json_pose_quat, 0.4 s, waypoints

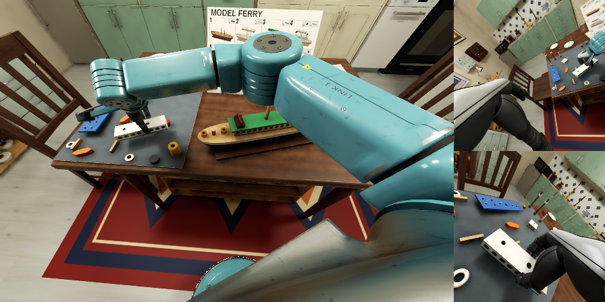R 644 40 73, 0 0 -100, 99 -10 0, 38, tips 15 20 124, 23 73 125, 6 73 125. L 417 380 400, 0 0 -100, -100 0 0, 96, tips 15 12 123, 21 -106 124, 4 -106 125. Base. Head -26 54. Camera 203 -32 439, 52 -25 -81, -43 -90 0
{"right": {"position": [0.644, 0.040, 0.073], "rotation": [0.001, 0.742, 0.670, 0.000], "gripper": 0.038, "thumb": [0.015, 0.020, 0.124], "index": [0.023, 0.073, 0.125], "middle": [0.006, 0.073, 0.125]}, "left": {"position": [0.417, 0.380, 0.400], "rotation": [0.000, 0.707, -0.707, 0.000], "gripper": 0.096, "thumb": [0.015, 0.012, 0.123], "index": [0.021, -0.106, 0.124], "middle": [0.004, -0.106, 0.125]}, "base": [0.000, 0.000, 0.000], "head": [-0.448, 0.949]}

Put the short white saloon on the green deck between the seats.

{"right": {"position": [0.627, 0.006, 0.135], "rotation": [0.003, 0.564, 0.826, 0.002], "gripper": 0.023, "thumb": [0.018, 0.052, 0.114], "index": [0.022, 0.056, 0.120], "middle": [0.006, 0.057, 0.119]}, "left": {"position": [0.416, 0.380, 0.400]}, "head": [-0.446, 0.950]}
